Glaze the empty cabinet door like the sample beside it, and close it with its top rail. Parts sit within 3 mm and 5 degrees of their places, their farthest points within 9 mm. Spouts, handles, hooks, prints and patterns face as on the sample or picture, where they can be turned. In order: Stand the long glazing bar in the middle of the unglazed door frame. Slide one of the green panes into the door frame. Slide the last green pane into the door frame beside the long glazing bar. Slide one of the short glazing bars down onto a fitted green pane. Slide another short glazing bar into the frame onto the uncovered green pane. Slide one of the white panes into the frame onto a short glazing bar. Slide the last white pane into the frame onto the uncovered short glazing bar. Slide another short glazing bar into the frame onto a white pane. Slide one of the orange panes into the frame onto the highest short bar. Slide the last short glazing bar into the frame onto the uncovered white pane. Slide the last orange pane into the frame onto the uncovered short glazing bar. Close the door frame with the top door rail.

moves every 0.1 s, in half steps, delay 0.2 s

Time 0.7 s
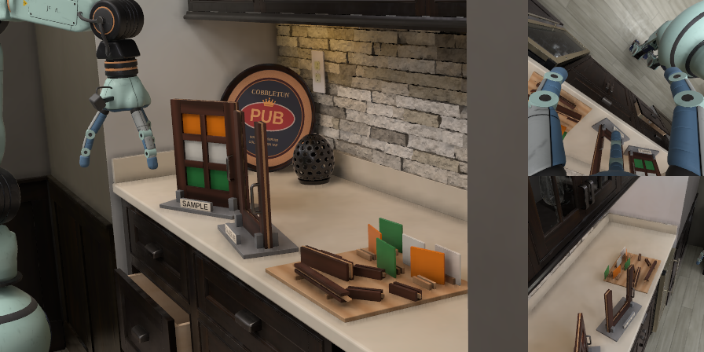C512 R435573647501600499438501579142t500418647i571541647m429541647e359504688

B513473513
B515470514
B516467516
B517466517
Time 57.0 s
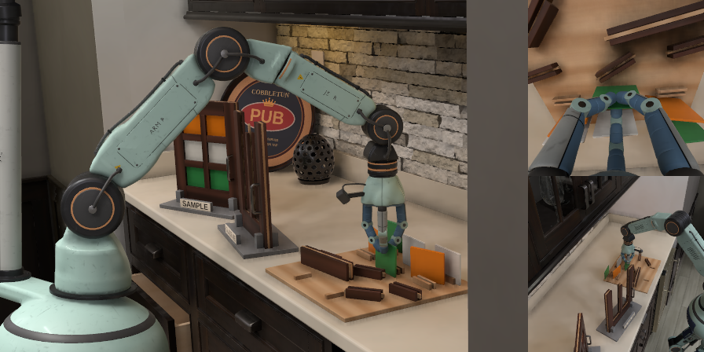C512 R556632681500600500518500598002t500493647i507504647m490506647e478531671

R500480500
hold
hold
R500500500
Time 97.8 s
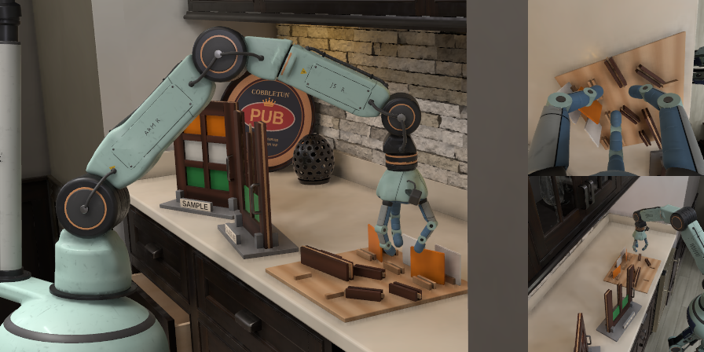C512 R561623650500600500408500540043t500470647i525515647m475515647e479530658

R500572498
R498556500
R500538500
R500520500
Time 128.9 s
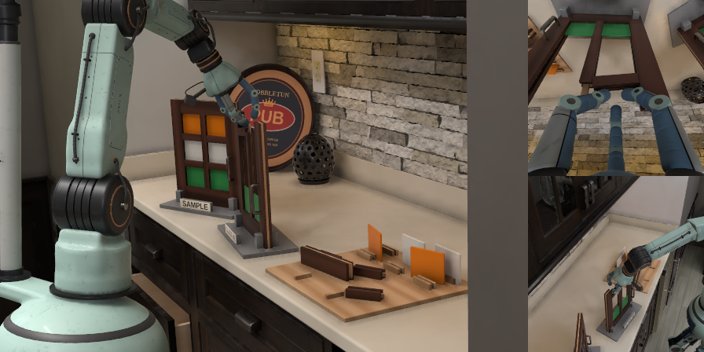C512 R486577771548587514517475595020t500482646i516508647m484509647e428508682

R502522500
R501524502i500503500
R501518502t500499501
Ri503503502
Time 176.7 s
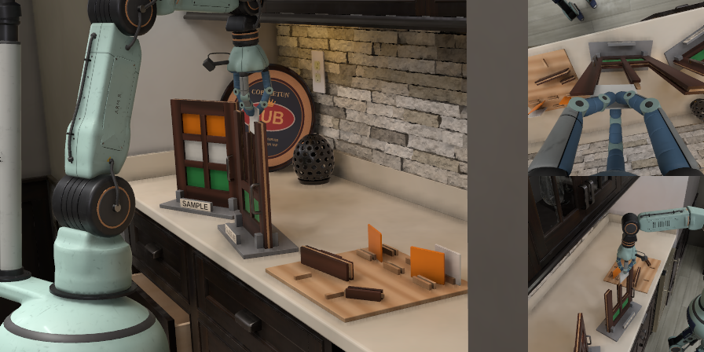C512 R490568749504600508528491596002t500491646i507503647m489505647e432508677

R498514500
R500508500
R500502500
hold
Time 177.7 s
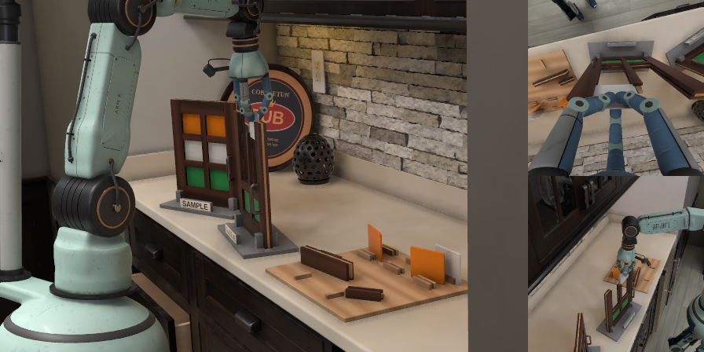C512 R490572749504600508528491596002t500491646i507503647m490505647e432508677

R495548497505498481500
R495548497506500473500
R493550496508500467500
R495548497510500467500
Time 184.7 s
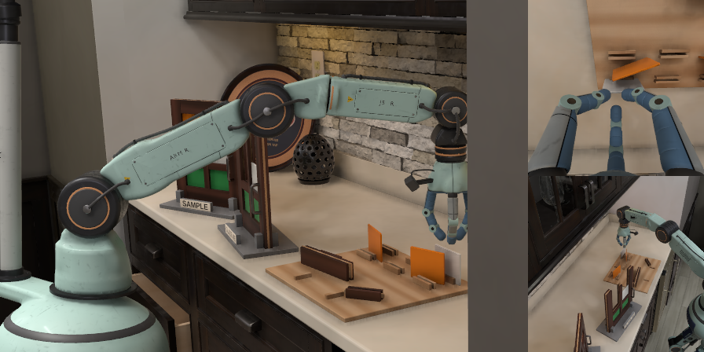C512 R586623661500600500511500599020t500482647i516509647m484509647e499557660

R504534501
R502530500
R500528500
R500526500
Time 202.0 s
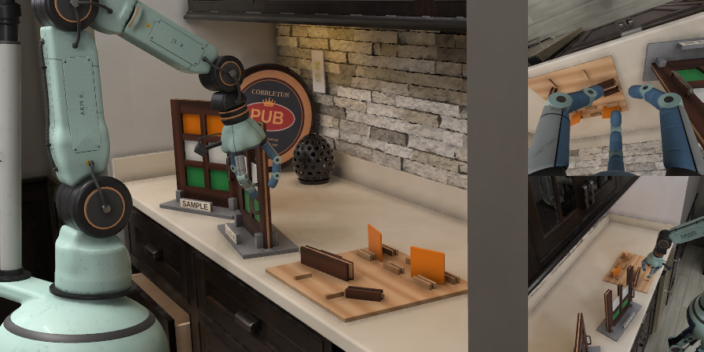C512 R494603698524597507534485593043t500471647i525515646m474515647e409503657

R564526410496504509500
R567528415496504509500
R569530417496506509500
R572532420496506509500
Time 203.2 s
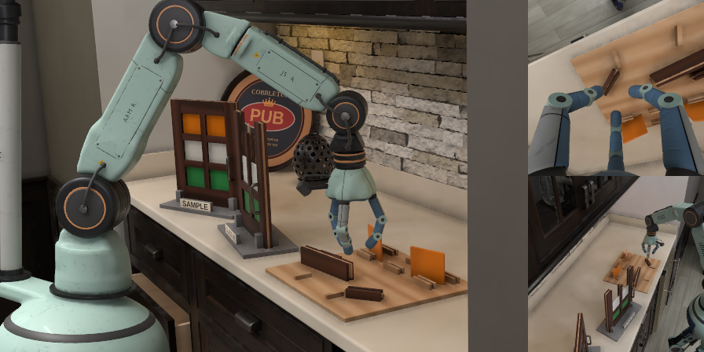C512 R539621648501600501544499590043t500471647i525515646m474515647e461516660

R513504497498500500500
hold
hold
hold
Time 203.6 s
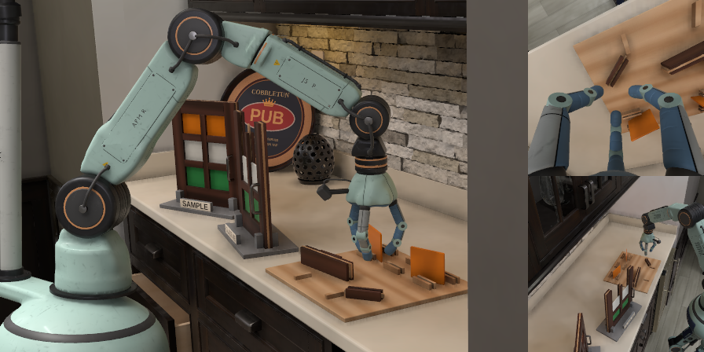C512 R546623646500600500544500590043t500471647i525515646m474515647e469521658

hold
hold
R500536502
R500572502
R500582500
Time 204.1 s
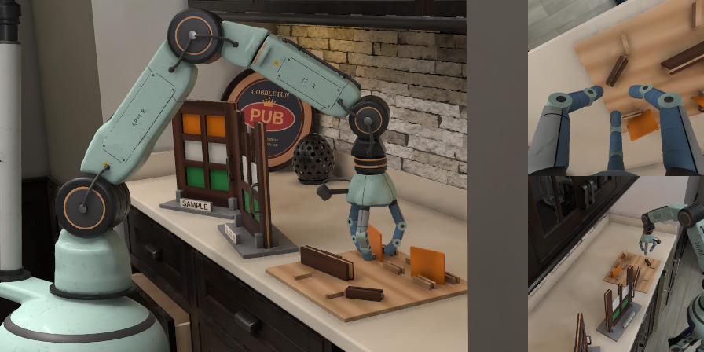C512 R546623646500600500544500590043t500471647i525515646m474515647e469521658

R500572500
R500554500
R500538500
R500520500
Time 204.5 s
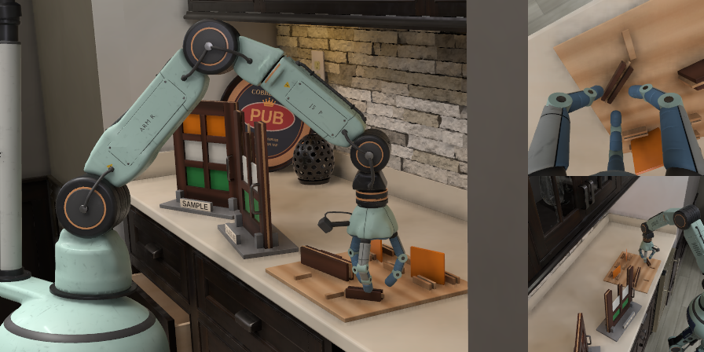C512 R546640646500600500544500590043t500471647i525515646m474515647e476526657

hold
hold
Rt500506500i495497500m505497500
Rt500512500i490494500m510494500
Rt500512500i490494500m510494500
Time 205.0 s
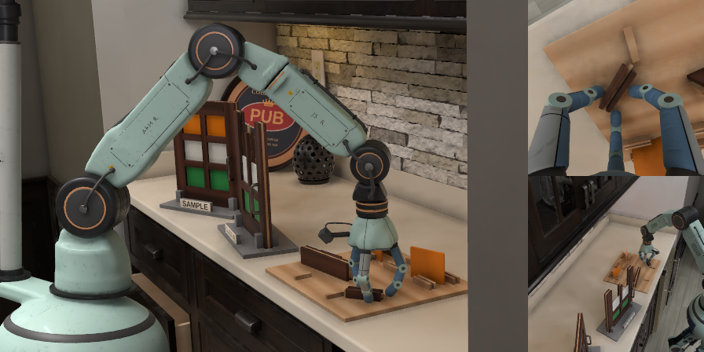C512 R546644646500600500544500590042t500471647i525515646m475515647e478529657

Rt500503500i497499500m503499500
Rt500506497i493496496m508495496
Rt500513493i486491491m516490490
Rt500517491i482488489m520487487
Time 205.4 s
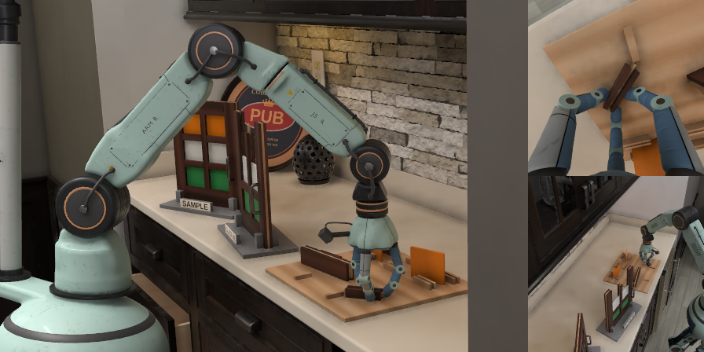C512 R546644646500600500544500590026t500479647i518511647m481511647e478528657

Rm515489490
Rt500515493i492491495m508491495
Rt500513494i497493498m502493499
hold
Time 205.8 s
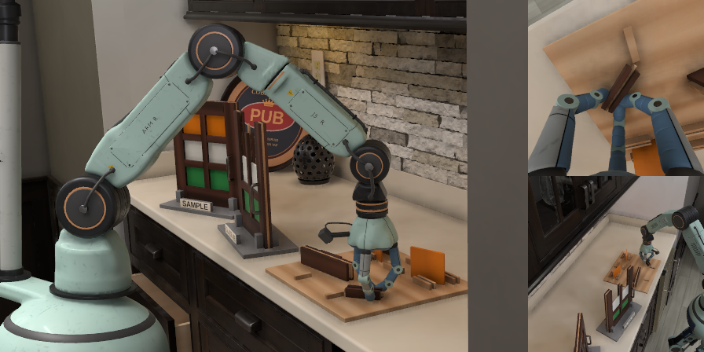C512 R546644646500600500544500590012t500480646i507509642m494509641e478529657

R500498500m502492498
R500486500m503492497
R500472500
R500466500
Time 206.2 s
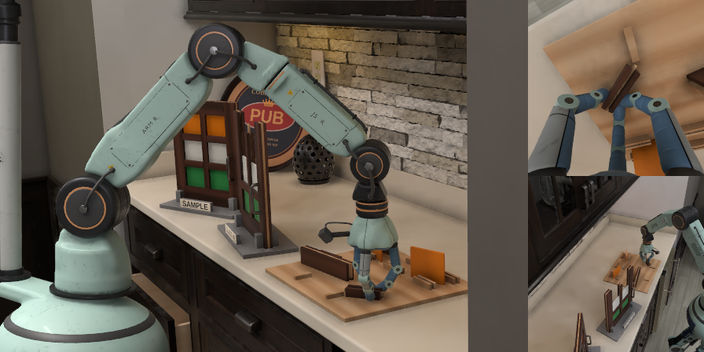C512 R546643646500600500544500590013t500480646i507509642m494509642e478528657

R500468500
R500480500
hold
hold
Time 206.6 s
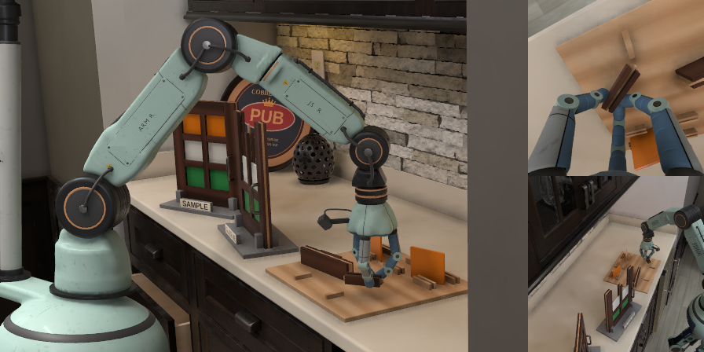C512 R546636646500600500544500590013t500480646i507509642m494509642e475526657

R500500500
hold
hold
Ri497492497m503491497
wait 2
R489462520500508500500
R478426542500514502500
R471410553500516502500
R473414553500518502500t500515493i495491495m504490495
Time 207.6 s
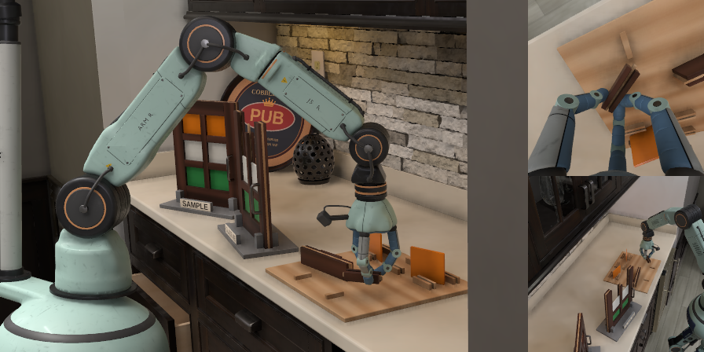C512 R545633648500600500546500589013t500480647i507509642m494509642e473524658

R473414553500518502500t500517492i493489494m506489494
R471418555500518502500t500518492i491488493m508488493
R468418558500518502500t500518491
R469420563501518502500
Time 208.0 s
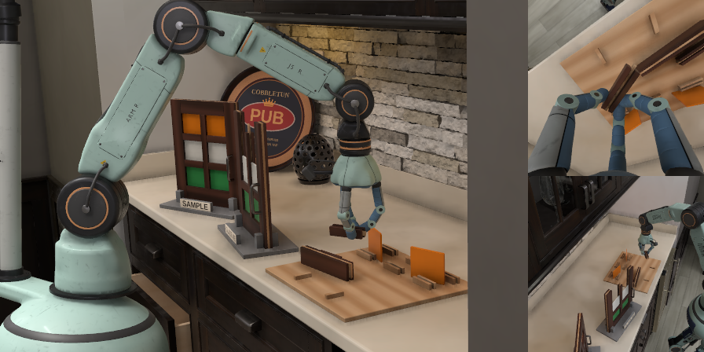C512 R539614659499600499557501582012t500480646i507509642m494509642e460516663

R469424563501518502500
R467428564499518504500
R466428568499518504500
R465430572501518502500
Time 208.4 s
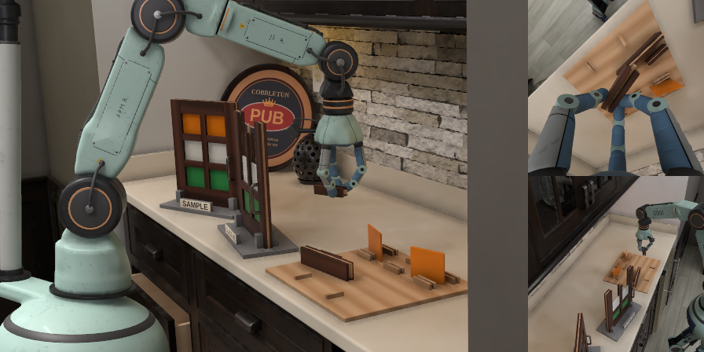C512 R532597672498600500568501573012t500479647i507509642m494509642e450511667

R462436573501518502500
R460442575500516502500
R459444579500516502500
R459450581501518502500
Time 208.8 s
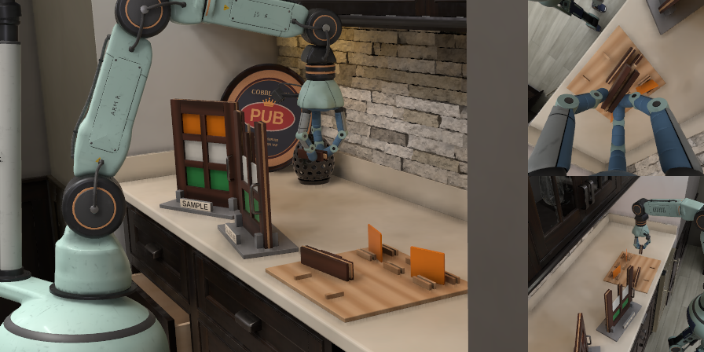C512 R524582688497600500578503563012t500479647i507509642m494509642e442509669

R458456583501518502500
R456462584500518502500
R452470590500518502500
R452480590501518502500
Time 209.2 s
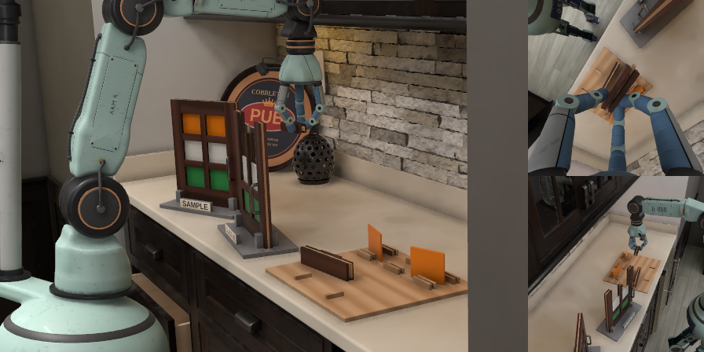C512 R515571705496600500585504552012t500479647i507509642m494509642e438508671

R452488591501518502500
R452496591501518502500
R455506588501516502500
R459512581501514502500i492488492m507487493
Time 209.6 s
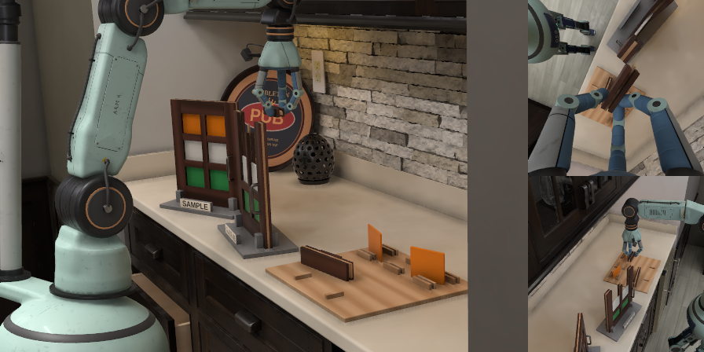C512 R504565725495600500591505540012t500479647i507509642m494509642e437508675

R466516566501514502500
R474516549501510502500i491490493m509490493
R485510527t500516492i494492495m506492495
R496502509500502500500t500514494i497493497m503493497
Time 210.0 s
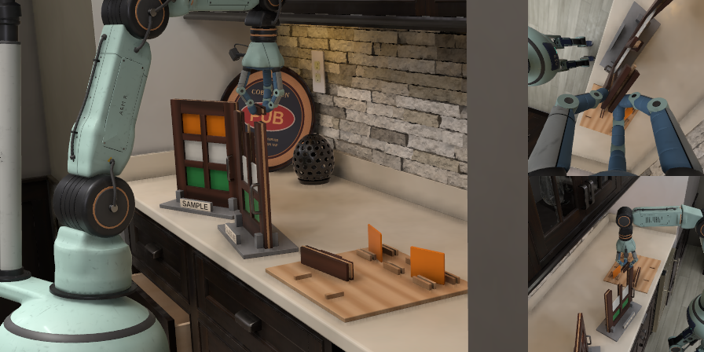C512 R495567742494600501595506530012t500479647i506508642m494508642e438510681

hold
R500500498502500500500
hold
hold
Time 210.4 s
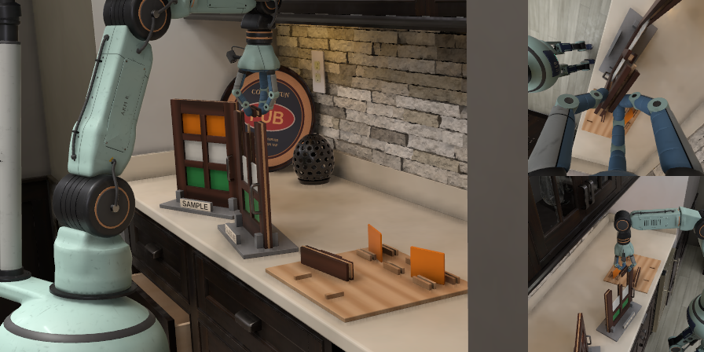C512 R493568746493600501596506527012t500479647i507509642m494509642e438510682

hold
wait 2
R498506500498498500500
R498510500
R498506501
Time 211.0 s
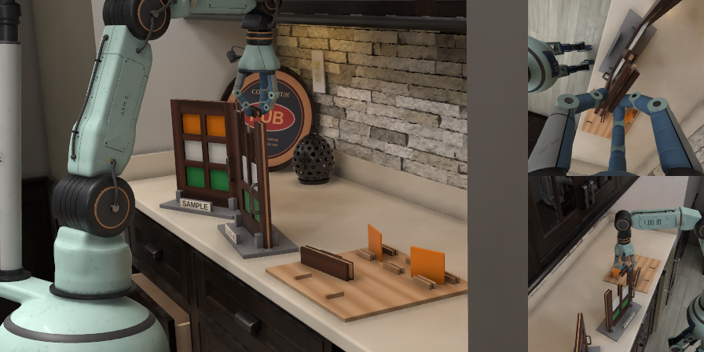C512 R493569745493600501596506528012t500479647i507509642m494509642e438510682

hold
R500500500
hold
hold
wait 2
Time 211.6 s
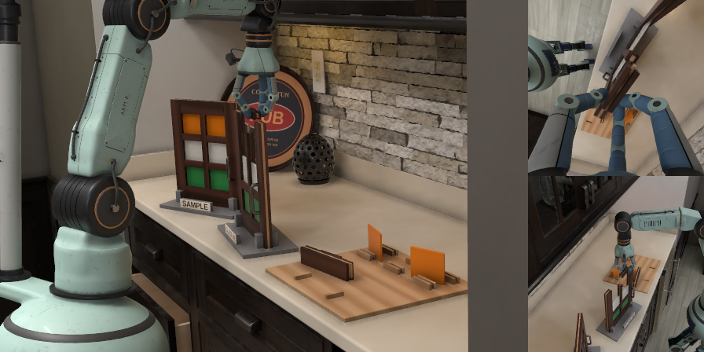C512 R493570746493600501596506528012t500479647i507509642m494509642e438510682

R500502500
R500506500
R500510498
R501514496498498500500
R501518496
R501522496500500500500
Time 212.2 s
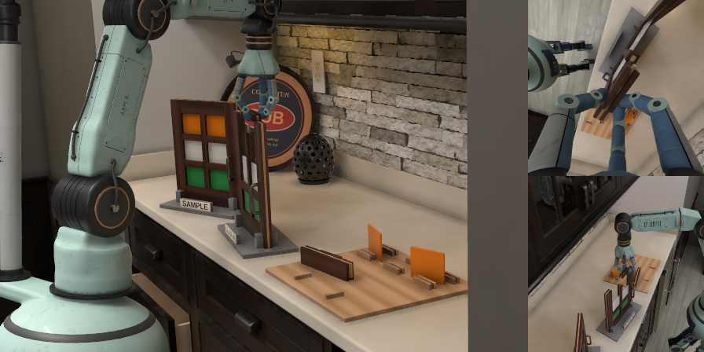C512 R493571745493600500596506528012t500479647i507509642m494509642e438510682

R501524496i495493496m504493497
R501526496t500516493i493491495m505492496
R501518496t500518491i491490493m507490494
Rt500519491i490489492m508490493
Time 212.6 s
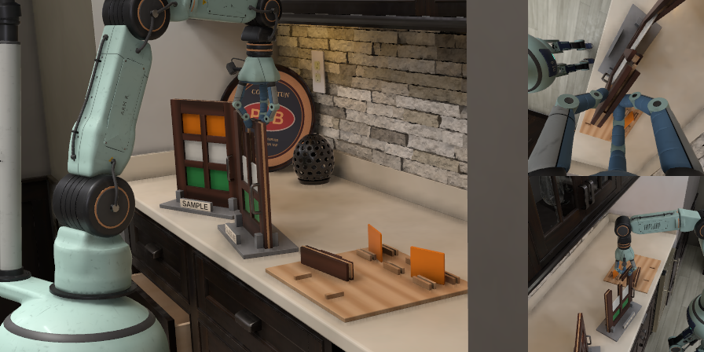C512 R493576745493600500596506528012t500479647i507509642m494509642e438510682

hold
Rt500518491
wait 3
Rt500509496i495495497m504495497
Rt500499500i499500500m501500500
Rt500498500i502501500m498501500
Rt500496500i504502500m496502500
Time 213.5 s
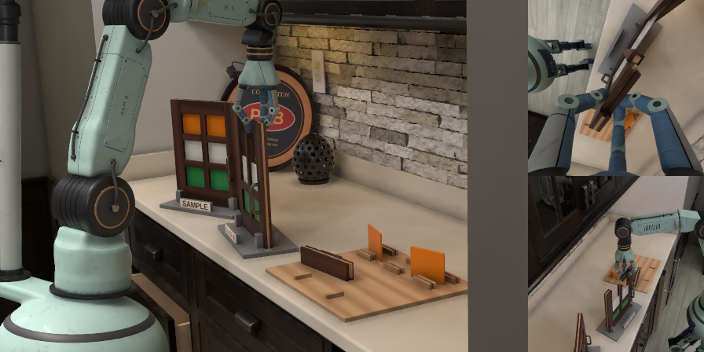C512 R493577745493600500596506528012t500479647i507509642m494509642e438510682

hold
hold
Ri503501501m497501501
Ri506501502m493501503
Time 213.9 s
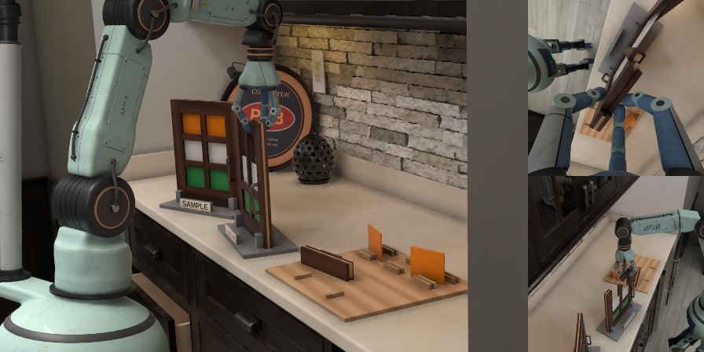C512 R493577745493600500596506529020t500475647i510511642m491511642e438510682

Ri508501503m491501504
Ri508501503m492501503
R499500504m494501502
R497498512500500498500i504500501
R496498518499502494500i502500501m497500501
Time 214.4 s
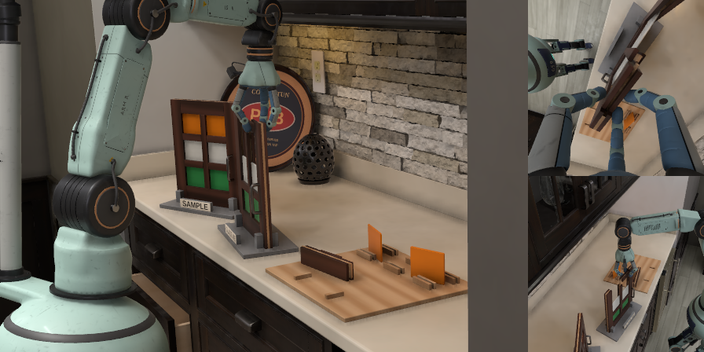C512 R493577745493600500596506529029t500475647i518512645m483512645e438510682

R495498519499502494500
R495498521499500494500
R495498521501502494500
R496498516501502494500
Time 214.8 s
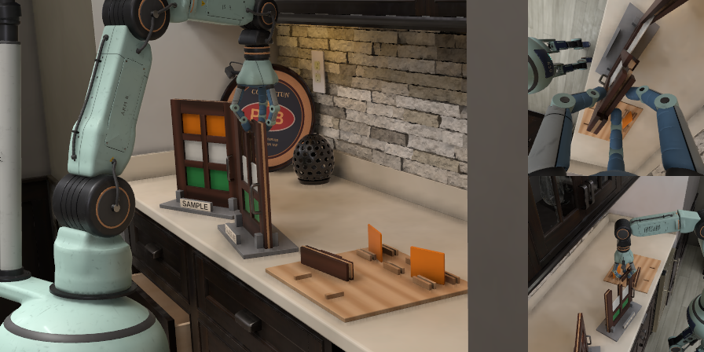C512 R493577748497600500596503528033t500475647i521513646m479512646e438510683

R498498508
hold
hold
Rt500511500i496497500m509495500
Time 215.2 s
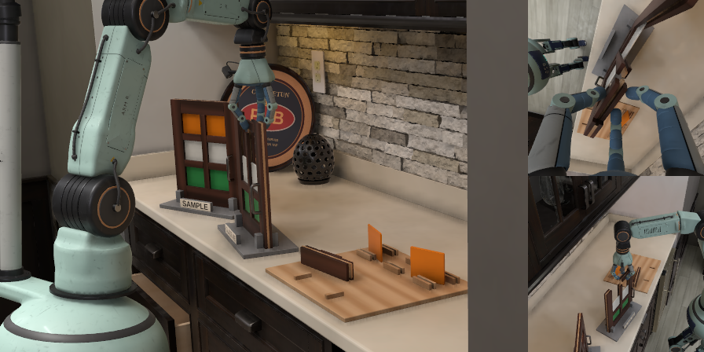C512 R492576751500600500596500527034t500475647i521513647m479512646e437511684

hold
Rt500499500i496497500m504497500
Ri495497500
Rt500497498m499499499
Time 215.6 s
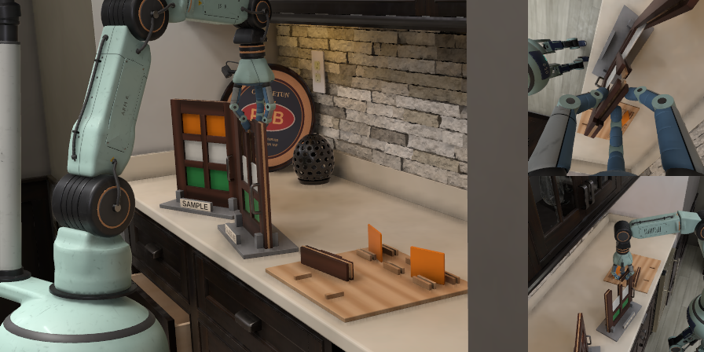C512 R492576751500600500596500527025t500479648i519511647m484510647e437511684

Rt500506498i497498498m504497498
Rt500514496i490494494m512493494
Rt500519493i483490489m519489489
Rt500520491i482488488m519488488
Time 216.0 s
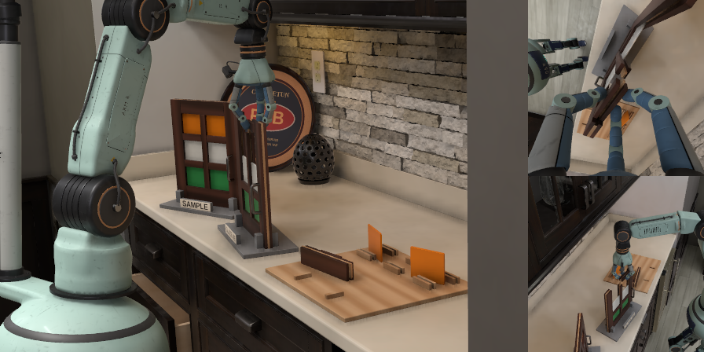C512 R492577751500600500596500527022t500477647i514509646m486509646e437511684

Rt500520490i489488492m512488491
Rt500521490i493489494m509487493
Rt500520490i493488494m508487493
Ri494488494
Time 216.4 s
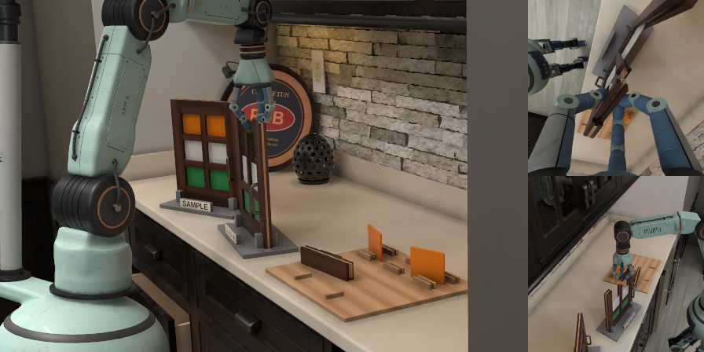C512 R492577751500600500596500527012t500479647i507508643m494508643e437511684

R500500500500498500500i494487494m507486493
R498500500500494500500
R499502498500492500500
R499508498t500521490i495487495m506485493
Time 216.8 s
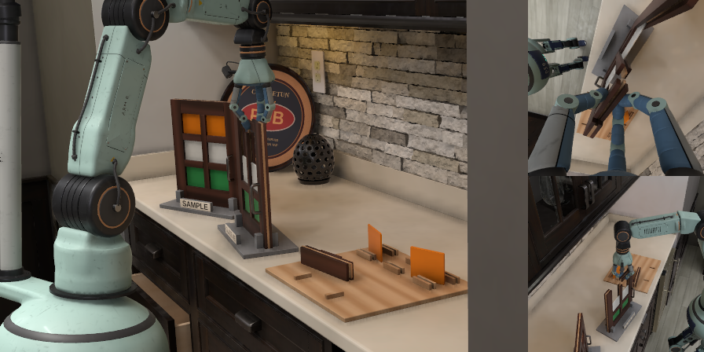C512 R492577751500600500596500528011t500479647i507508643m494508643e437511684

R499514498
R500518500i496487495
R500516500t500521489m505485493
hold
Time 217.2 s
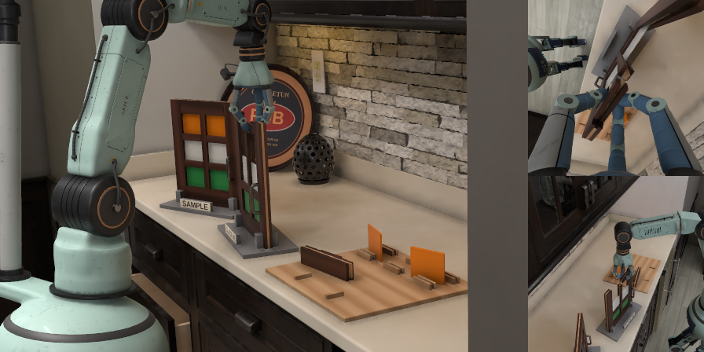C512 R492578751500600500595500531011t500479647i507508643m494507643e437510683

Ri497486495m504484494
hold
Rt500522489i498486495m503484494
hold
Ri498487496m502484495
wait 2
Rt500523488i499486496m501484495
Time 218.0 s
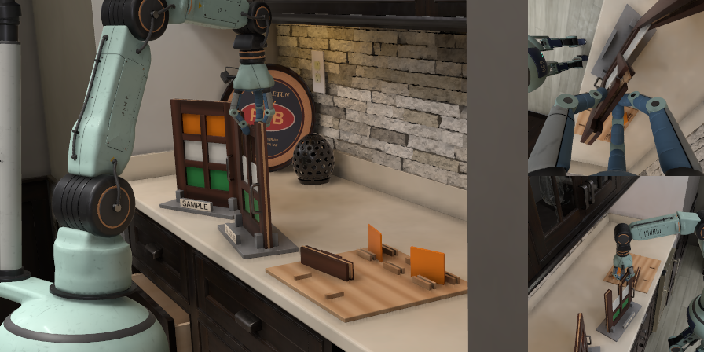C512 R492580751500600500595500531011t500478647i507507643m494507643e437511684

R502504500
R502506500
R500508500
R500512498
R500514498
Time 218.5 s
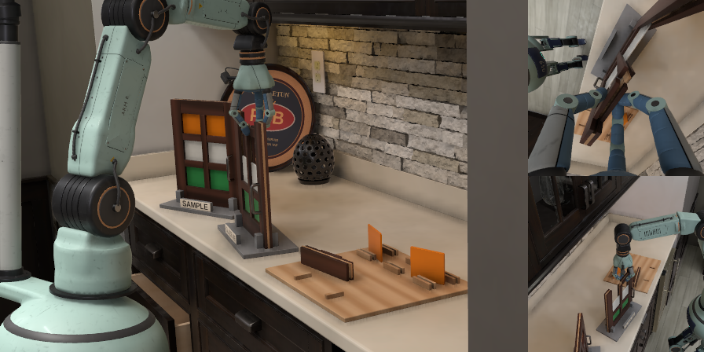C512 R492580751500600500595500531011t500478647i508507643m494507643e437511684

hold
hold
R500504500
hold
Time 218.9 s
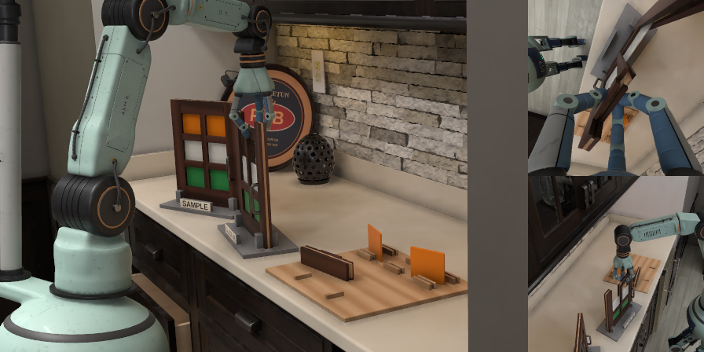C512 R492582751500600500595500531011t500478647i508507644m494507643e437511684

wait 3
Rt500512495i498495498m502495498
Rt500501500i499500500m501500500
Rt500498500i502501500m498501500
Rt500496500i504501500m496501500
Rt500491499i512505501m486506501
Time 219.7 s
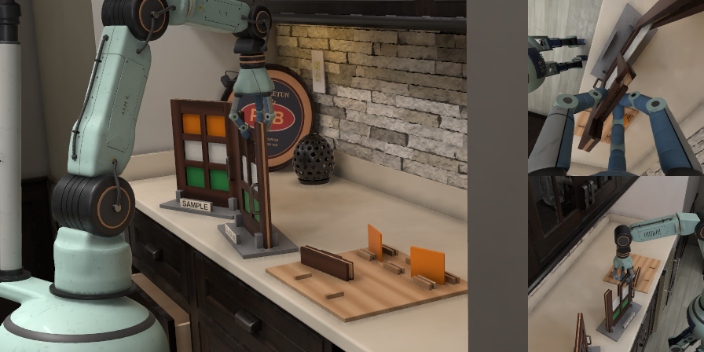C512 R492582751500600500595500531013t500477647i508508644m494508644e437511684

Rt500491499i516506502m482506502
Rt500497499i513505502m486505502
Rt500503500i507502502m493502502
hold
